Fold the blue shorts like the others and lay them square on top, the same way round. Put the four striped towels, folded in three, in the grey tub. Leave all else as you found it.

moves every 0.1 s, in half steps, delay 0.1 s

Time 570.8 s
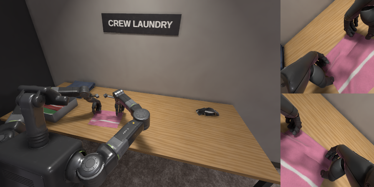C530 R456673465491597477502523597045t515517624i521577625m504577626r487577622l473579609e505622386 L412672468500597475465477409046t515483624i521422625m504423625r487423622l472421609e330609427

R504498532519494493500t501511498i500493499m500496499r500495500l500495500 L508498536521494500500t501491498i500506499m500504499r500504500l500504500e519494503
R504496532519494493500t500503500i500496500m500495500l500496500 L507498535520494499500t500498500i500504500m500503500
R502502528517494493500t500506499i500496499m500497499r500495500l500495500 L506500529518496500500t500494499i500504499r500504500l500504500
R503502524515494495500t499498501i500499500m500499500r500498500l500499500 L505502525516496500500t499502501i500500501m500501500
R503502518512494495500t500502500i500496500m500495500r500496500l500496500 L504504520513496501500t500498500i500501500r500504500l500504500
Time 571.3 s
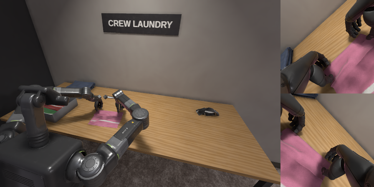C530 R457673474497600492497508600032t515525624i521571625m504572625r487571622l473574609e503621387 L413673478500600492469492405034t515477624i521428625m504427625r487427622l472425609e334608428

R502502513508496497500t500501501m500496501l500496500 L504504514510498501500t501488498i500507499m500504499
R499504507506498500500m500496500 L503506508t500499500i500504500m500504500
R500512503t500505499i500498500m500499500r500499500 L502512504503498500500t500493499i500504500m500503500
R501518498t500501500i500499500m500499500 L500518500t499506502i500499501
R500522497 L500522497t499504501
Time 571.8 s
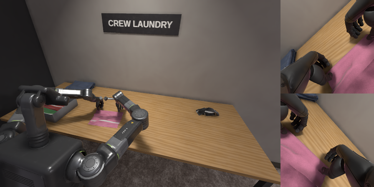C530 R458675478500600499494501600025t515527624i521567625m504567625r487568622l473569609e503623387 L414675482500600499471499404024t516471623i521433625m504431625r487431622l472429609e336609428

R500522497 L498522499
R500518497501500498500 L498518499t500502500i500499500
R500512497 L498514499
R500506497 L500508497
hold
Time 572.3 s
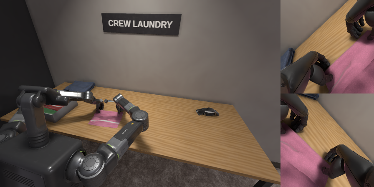C530 R458680478500600499494501600025t515527624i521566625m504567625r487567622l473569609e503626387 L414680482500600499471499404029t515475624i521432625m504431625r487431622l472429609e336612429

Rt500499500
L498504499
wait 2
Lt501501500
Rt500501500m500499500r500496500l500496500 Lt501499500i500501500r500503500l500504500
Rt501506499i500498500m500498500r500494500l500495500 L498504496t501494499i500503499m500501500r500505500l500505500
R500502494t500503500i500497500m500497500r500497500l500498500 L498504493t502487497i500507498m500503499
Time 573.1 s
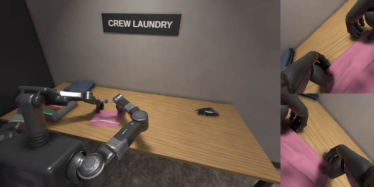C530 R458680478500600499494501600024t515528624i521566625m504566625r487565622l473567609e503626387 L414680482500600499471499404028t514475624i521432625m504431625r487433622l472431609e336612429

R501502493t501507498i500497499m500498499r500497500l500497500 L498504493t503477493i500512497m500506498
R501502493503500500500t500499501i500499501m500498500r500499500l500499500 L497502495503500500500t503479493i500511497r500501500l501501500
Rt500501500i500499500m500499500r500497500l500497500 L497500495t503477490i499513496m500507498r500502500l501502500
R500500494t501512497i500494498m500496499 L498498493m500507499r500503500l500503500
R501502493502500501500t503524491i499486495m500492497r500497500l500497500 L498498493t501485493i499512496r500503500l500503500
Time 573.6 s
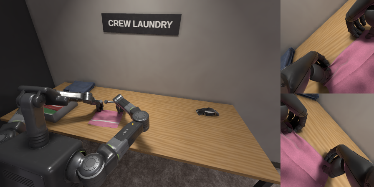C530 R458680477500600500494500600016t515533623i521563625m504563625r487561622l472563609e504626387 L414681481500600500471500404000t517454619i521441623m504438623r487437622l473435609e335612429

R501500493t504529487i499484494m500491496 L498498493503500500500t502484493i500514496m500505499r500504500l500504500
R501498493503500500500m500493498r500497500l500497500 L498498493t502485493m500505498
R501500493i499486495m500495498 L498498493503500500500t502483492i499516495m500506498r500504500l500503500
R502500494503500500500m501495499r500497500l500497500 L498498493t501484492m501507498l500503500
R502500494t503518491i499484494m501495498 L497498495503500500500t501482491i499517494
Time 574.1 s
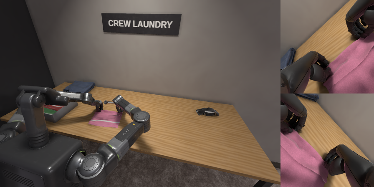C530 R458680476500600502494498600000t516548619i520559624m504556623r487557622l472559609e505626386 L414680480501600502471502404000t517453619i521440625m504441623r487442622l472440609e334612429

R502502494m501494498r500498500l500498500 L497500495t502481491i500518493m501507498r500502500l500502500
R502502494t502515493i500483494m500494498r500498500l500498500 Lt501482491l500502500
Rt502514493 L498500496t501483492i499517494r500502500e503496500
Rt502513494i500484494r500498500l500498500 Lt500485493
Rt501511495i500485495m500496499r500498500l500498500 Lt500486494i498516495l500501500
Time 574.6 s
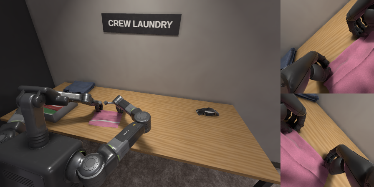C530 R458680475500600503494497600000t517549619i520559625m504553623r487554622l472556609e506626385 L413680479501600503471503404000t518453620i522440626m504441624r487445622l472443609e333611429

Rt502517491i500482493m500495498 Lt500480490i497519492m500508497r500501500l500501500
Rt502518490i499481492 L500500497t501479489i498520492m500509497
Rt502520490i498480492m500496499r500499500l500499500 Lt501478488i499521491r500501500l500501500
Lm501509496r500501500l500501500
Rt503519489r500499500l500499500 Lm501508496r500502500l500502500
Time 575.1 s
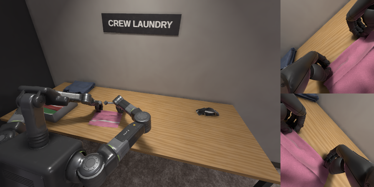C530 R458680475499600503494497600000t516550620i519559625m504549622r487552622l472554609e506626385 L413680479501600503471503404000t519453620i525441626m504445624r487447622l472445609e333611428

Rt503521488i501478491m501496498r500498500l500498500 Lt500478488m500506497
L501500498i493520492
hold
Lt500478488
Li497522491m501505498
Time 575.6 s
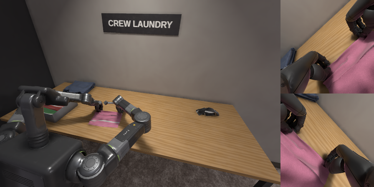C530 R458680475499600503494497600000t516550620i517559626m504549622r487550622l472552609e506626385 L414680479501600503471503404000t518452620i523440626m503447623r487448622l472446609e333611428

Lt502478488r500501500l500501500
Lm501506498
Li490518492
Lt500478488i489517493r500501500
Li491519492
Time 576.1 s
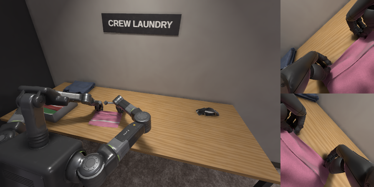C530 R458680475499600503494497600000t516550620i517559626m504549622r487550622l472552609e506626385 L414680479501600503471503404000t517450620i527443626m504446624r487449622l472447609e333611428

Li495521491m501507496l500501500
Lt503479488i494522491m501508496
Lt502478488i491520492
R501500498 Li489518493r500501500
R500498497 L500498497
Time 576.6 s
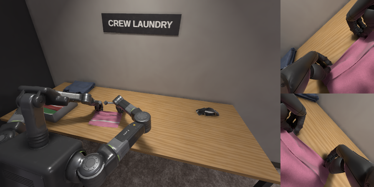C530 R458680475499600503494497600000t516550620i517559626m504549622r487550622l472552609e506626385 L413680479501600503471503404000t518450620i530445626m504445625r487450622l472448609e333611428

R500494497 L498494499i492520491m501509496l500501500
R501490496 L497490497i496523490
R502486494 L497484495
R499480492 L498478493
R499476492 L499476492t504478487
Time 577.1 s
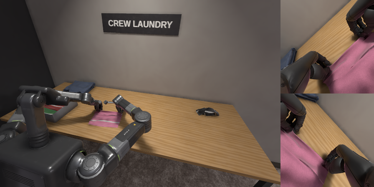C530 R458678474500600503494497600000t516550620i517559626m504549622r487550622l472552609e507625385 L413678479501600503471503404000t516449620i525441627m503444626r487451622l472449609e333610428

R499478492503502500500 L498478490501500498500t503478487m501511494
R499480489 L498478490
R499480489 L498478490503500500500
R499478489 L499478489r500501500
R498478487 L499480486
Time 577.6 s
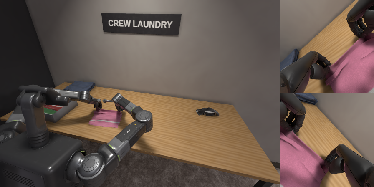C530 R458673472500600504495496600000t516550620i517559626m504549622r487550622l472552609e508623383 L413673477501600504471504404000t516449620i525442627m503444626r487451622l472449609e331608427

R499480486503500500500 L498480487
R499482489 L499482489e498488496
R501484490 L499486489501500498500e498488496
R499488492 L499490492
R499492492 L498492493
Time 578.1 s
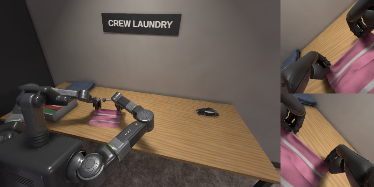C530 R458669470500600505495495600000t516550620i517559626m504549622r487550622l472552609e510620382 L413669474502600505471505404000t516449620i525442627m503444626r487452622l472449609e330604426

hold
hold
hold
R500500500 L499500502
R500502503 L500502506500502500500
R500506506497502500500 L501504508499504502500
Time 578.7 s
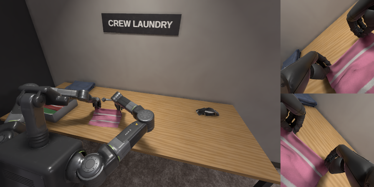C530 R458668469500600505495495600000t516550620i517559626m504549622r487550622l472552609e510620381 L413668474502600505471505404000t516449620i525442627m503444626r487452622l472449609e330604426

R502508507 L504506511
R502510510497504500500 L502508515499504502500
R502510513497504500500 L503512518496504502500
R502512513496504499500 L504512520496504502500
R502512513496504499500 L504512520496504502500
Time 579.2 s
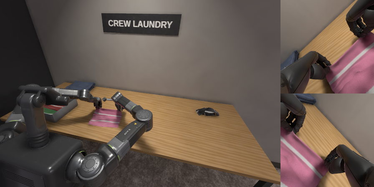C530 R458671472499600503497497600000t516550620i517559626m504549622r487550622l472552609e508621383 L413671477501600503468503405000t516449620i525442627m503444626r487452622l472449609e331606427

R505512512496506499500 L504512520497504500500
R502512513496504499500 L503512518496504502500
R502512513494504500500 L503512518496504502500
R504512511494504500500 L504512520494504500500
R505512512494504500500 L504512520494504500500
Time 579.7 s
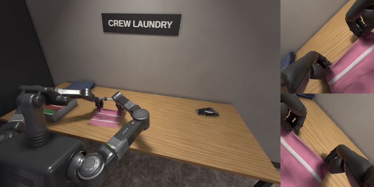C530 R459675476500600498501502600000t516549620i517559626m504549622r487550622l472552609e504622387 L414675483499600498465498406000t516449620i525442627m503444626r487452622l472449609e335610428

R505512512 L503510521496502502500
R504510511498502499500 L503510518
R504506511500502500500 L504506514
R503502508 L502502510e514500502
R500500506m500497499r500499500 L500500506e511500502
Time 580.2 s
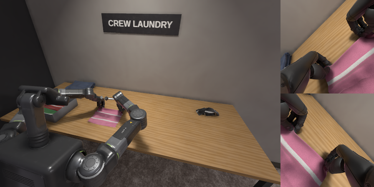C530 R460678479500600495503505600000t516550620i516559626m505548621r487550622l472552609e500624389 L416678488498600495463495407000t516449620i525442627m503444626r487452622l472449609e339613430

L500498503
R500498500l501499500
hold
hold
hold
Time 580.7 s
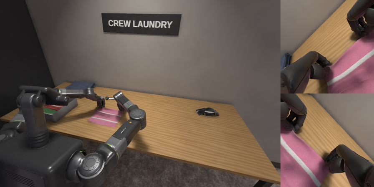C530 R460678480500600495503505600000t517552619i516558626m504547621r487549622l473551609e500625390 L416678489498600495463495407000t516449620i525442627m503444626r487452622l472449609e339613430

Rt501512494i504482494m500500501
Rt502515492i504480492m500499500 L501498498m502510495
R500498500503500500500t500508496i502483494m500502501r500502500l499502500 L502498501503502500500t502486493i495519492m502508496r500498500l500498500
R502498501t498495502i499492497m500506502r500506500l500505500 Lt500501500i496510496m501503498r500494500l500495500
R503496503504500498500t497483505i498501499m500512503r501507500l500510500 L500496503504500498500t499515503i497500498m500497499r500490500l500491500
R502496504506500500500t497486504i500499499m500509503r500507500l500506500 L500496503504500498500t499515504i496502498m500499499r500493500l500494500
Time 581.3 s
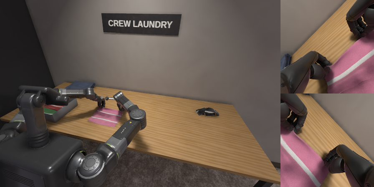C530 R460678481500600496503504600000t518549621i521558626m504550623r487552622l472554609e500625389 L416678490498600497463496407000t516450620i525441627m504444626r487448622l472446609e340613430

R500496503506500500500t498485503i500505500m500513502r500508500l499509500 L500496503504500498500t499522504i496497498m500493499r500492500l500491500
R500496503506500500500t499494501i500503500m500504501r500505500l500504500 L500496503505500497500t500510502i498497500m500497500r500496500l500496500
R500494503506500500500t500492500i500507500m500507500r500508500l500507500 L502494504507500498500t500508500i500493500m500493500r500492500l500492500
R503494503507500501500t500497500i500502500m500501500r500503500l501502500 L500494503507500498500t500501500i501496501m500497501r500496500l500496500
R503492503507500501500t500493500i500507500m500506500r500507500l500507500 L503492503507500498500t500504500i500493500m500494500r500493500l501493500
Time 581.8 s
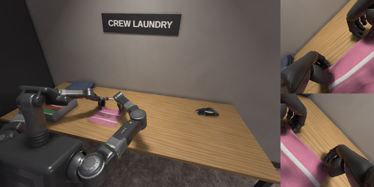C530 R460677483500600501503499600017t515531624i521562625m504563625r488563622l472565609e500625389 L416678492500600501463501407019t515471624i521437625m504437625r487437622l472435609e339613430

R502490501506500500500t500498500i500502500m500502500r500502500l500503500 L502488501505500497500t500502500i500497500m500498500r500497500l501497500
R498482499t500493500i500506500m500506500r500506500l500507500 L500480500t500505500i500495500m500494500r500494500l500494500
R500472494503500500500t500498500i500502500m500502500r500502500l500502500 L497472495t500502500i500498500m500498500r500498500l500498500
R499460483t500494500i500506500m500505500r500506500l500505500 L498460485t500505500i500495500m500495500r500495500l500495500
R497454473r500504500 L497452476
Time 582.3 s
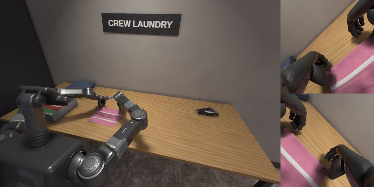C530 R461673483500600505503495600029t515525624i521568625m504569625r488569622l472571610e502624388 L416673492502600504463505407029t515475624i521431625m504431625r487430622l473428609e337612429

R494462468 L495464469e491474492
R493478465t500498500m500502500l500502500 L493478465t500502500m500498500
R493490459 L492490461500498500500
R493492454500502500500 L491492455
R489492448 L489492448
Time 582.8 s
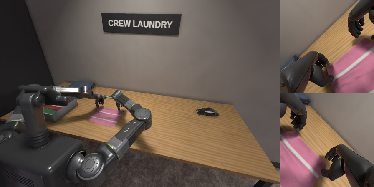C530 R459667474500600506503494600037t515521624i521572625m504573626r488573622l472575610e507619384 L415667483502600505463505407037t515479624i521428625m504427625r487427622l473425609e333606427

R489492443i500501500r500501500 L488492444i500499500r500499500l500499500
R487494438500502500500 L487494438
R487496436 L487496436e479486490
R487498438497502500500 L486496437500498500500
R489496445497502500500 L488496444
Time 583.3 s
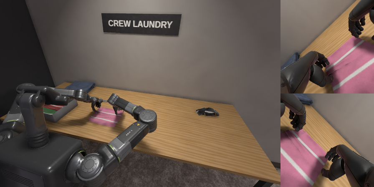C530 R456666459500600506505494600037t515521624i521573625m504573626r488574622l472575610e513617378 L412666468502600505464506407037t515479624i521427625m504427625r487426622l473424609e326603424

R491498458 L490498457
R495498469500502500500 L494498471
R497498482 L496500483
R498498493
L500498497
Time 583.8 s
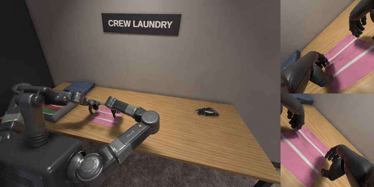C530 R455666451500600506507494600037t515521624i521573625m504573626r488574622l472575610e516616375 L410666460502600505464506407037t515479624i521427625m504427625r487426622l473424609e322602423

hold
hold
R497498492 L497498495
R492500485500502500500 L494500489
R488502477500504500500 L489502482500502500500
R485504471500506500500 L486504480499504502500
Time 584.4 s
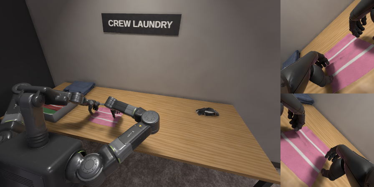C530 R454666450500600505507495600037t515521624i521573625m504573626r488574622l472575610e516616375 L409666459502600505464505407037t515479624i521427625m504427625r487426622l473424609e322602423

R482510466500506500500 L483510477499506502500
R482514463498506499500e496496505 L481514476e482502493
R482518466497504500500 L483518477500504500500
R487518473499504502500 L485518481500504500500
R490520478500504500500 L489520485
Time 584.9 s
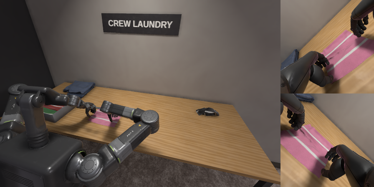C530 R450669442501600505512495599037t515521624i521573625m504573626r488574622l472575610e516616375 L405670454502600504461505408037t515479624i521427625m504427625r487426622l473424609e317603421

R493524483 L494522489
R495526490 L497526495
R498528496 L498528496
R501526498 L500528497500502500500
R501524498 L500524497
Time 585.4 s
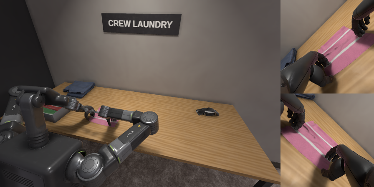C530 R448676438501600505514495599037t515521624i521573625m504573626r488574622l472575610e515619376 L403676452502600504460505409037t515479624i521427625m504427625r487426622l473424609e316607422

R501520498 L500518500
R500514497 L501514498
R500506497
Lt501500500
R500506500t501498501
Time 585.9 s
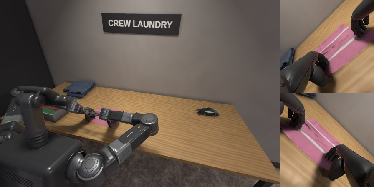C530 R448680438501600505514495599037t514522624i521573625m504573626r488574622l472575610e515622377 L403680452502600504459505409037t514479624i521427625m504427625r487426622l473424609e316610422

hold
L498506499t502501501
hold
hold
R501506498t501502500i500499500m500499500r500498500l500498500 L500506500t501499500m500501500r500504500l500504500
R502506501t501506499i500497499m500498499 L500508503t501494499i500503500m500502500r500506500l500506500
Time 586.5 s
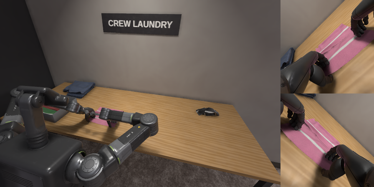C530 R448680439501600504514496599037t514521624i521573625m504573626r488574622l472575610e515622377 L403680452502600504459504409037t514479624i521427625m504427625r487426622l473424609e316610422

R500506503t501513498i500493499m500496499r500496500l500497500 L500506503t502486497i500507499m500504499
R502506504t502523494i499489498m500494498 L502506504t503476494i500511498m500506498
R502504504t502523494i499490498m500494499r500496500l500496500 L502506507t503476493i500511497m501506498r500502500l500502500e509498502
R502502504t503523492i500488497m500492498r500494500l500494500 L502502504t503476491i499513496m501508498r500503500l500503500
R500498503t502516493i500489497m500493499r500494500l500493500 L500500500i499511497m500507499r500504500l500504500
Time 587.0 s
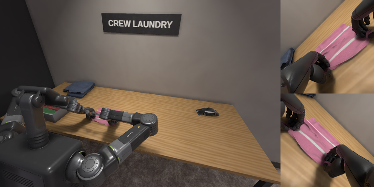C530 R448681440501600504514496599006t516543619i520562623m504565623r488569622l472571610e515622377 L404681454502600504459504409005t517457619i521438623m504435623r487433622l473431609e317610423

Rt501508497i500492498r500494500l500494500 L501498498t501490497r500505500l500504500
R500498503t501508497i499491498m500496500r500495500l500495500 L502498501t501489496i500511498m500505500r500505500l500505500
R502498504t500507498i500492498r500496500l501496500 L502498504t501491497i500510498r500504500l500504500
R502498504t501508497i500491498m500496500r500496500l501497500 L502500504t501490496i500511497m500504500r500504500l500504500
R500498503r500497500l500497500 L502500504t500491497r500504500l500504500
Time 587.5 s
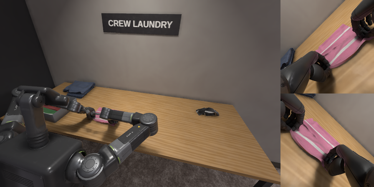C530 R448681441501600505514495599000t517547619i521560624m504559623r488560622l472562610e515622377 L404681454502600504459505409000t517454619i521440624m504442623r487440622l472438609e317609423

R500498503t501510495i499489496m500496499r500497500l500497500 L502500504t500490496i499512497m500503500
R500498503t500511496i499489496m500496499r500497500l500497500 L502500504m500503499r500502500l500502500
R500498503t501516493i499486495m500495499 L502500504t501484492i499516495m500505498r500502500l500502500
R502498504t502517492i499485495m500495498 L502500504m500505498r500502500l500502500
R500498503i499484494m500495498r500498500l500498500 Lt501484492r500502500l500502500
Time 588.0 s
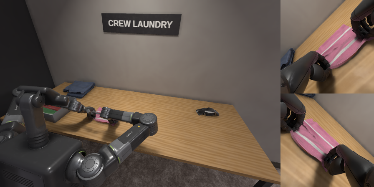C530 R448681442501600505514495599000t517547620i521560625m504557624r488556622l473558610e514622378 L405680455502600504459505409000t517454620i520440625m504444623r487443622l472441609e318609423

Rt501514493i500485494 Lt501485493i500515495m501504499r500502500l500502500
R500500500t501513494i500486495 Lt501487494i500514495
Rt502515492i500484494m501495498 Lt501484492i500515494m500505498
Rt502519490i499482493m501494498r500499500l500499500 Lt502479490i499518493m500506498r500501500l500501500
Rt502520489 L500500500t502478489m500506497
Ri498482493m500493497 Li498519492m501506497
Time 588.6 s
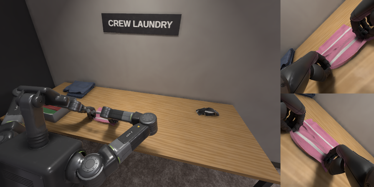C530 R448680443501600505514495599000t517547620i522559625m504555624r488554622l472556610e514622378 L405680456502600504459505409000t518454620i522441625m504445624r487446622l472444609e318609423

Rt502521489r500499500l500499500 Lt502478488i498520492m501507497r500501500l500501500
R500498500i497482493
Rm500492497r500499500l500499500 Lm500507497r500501500
Rt503521488i497481492r500499500 Lt501478488l500501500
Rt503522488i498481492r500499500l500499500 Lt501477488i496520492m500507497r500501500
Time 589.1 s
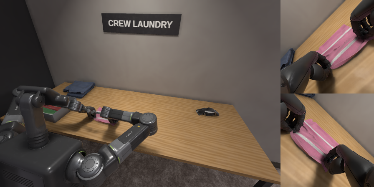C530 R448680443501600505514495599000t516548620i522558625m504555624r488552622l472554610e514622378 L405680456502600504459505409000t518453621i524441626m504446624r487448622l472446609e318609423

Rr500499500l500499500
hold
Ri498481491m501491496r500499500l500499500 Lt502477487i497522491m500507497r500501500l501501500
Rt503522488
hold
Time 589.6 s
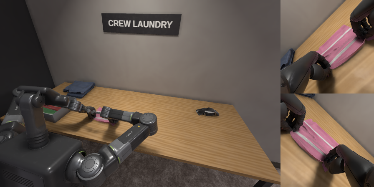C530 R448680443501600505514495599000t515549620i519558625m503554625r488551622l472553610e514622378 L405680456502600504459505409000t515452621i518439626m504447624r487449622l472447609e318609423

Lm501507497
Ri503481493r500499500l500499500
Lr500501500
Rt500489505i505499500m501502502r500498500l500497500 Lt503477487i504523491
Rt500492506i505493500m501498502r500497500l501497500
R500498497t500493505
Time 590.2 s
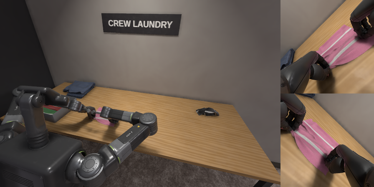C530 R449680443501600505514495599000t515550621i519559626m504551624r488549622l472551610e514622378 L405680456502600504459505409000t516452621i516439626m504448624r487450622l473447609e318609423

R500494497t499493503i501497499m500503501r500505500l500502500 Ll500501500
R498490496497500500500t499491500i500503499m500509500r500508500l500508500
R498486496t499497500i500497499m500503500r500504500l500505500
R498486496t500494500i500502500m500504500r500506500l500509500
R500488494t500498500i500499500m500500499r500503500l500504500
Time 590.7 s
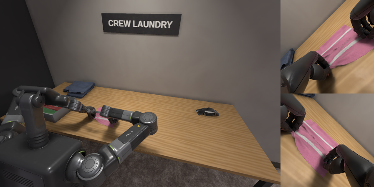C530 R448678442501600504514496599001t515540625i521556626m504556626r487554622l473555610e514621378 L405680456502600504459505409000t517452621i517439626m504448624r487450622l473448609e318609423

R498490493503500500500t500492500i500507500m500507500r500508500l501505499
R497492492t500499500i500501500m500501500r500501500l500500499
R495494493503500500500t500495500i500505500m500505501r500505500l500505500
R495494493503500500500t500499500i500500499m499500500r500501500l499502500
R494494492506500500500t500493500i500506500m500506500r500507500l500507500
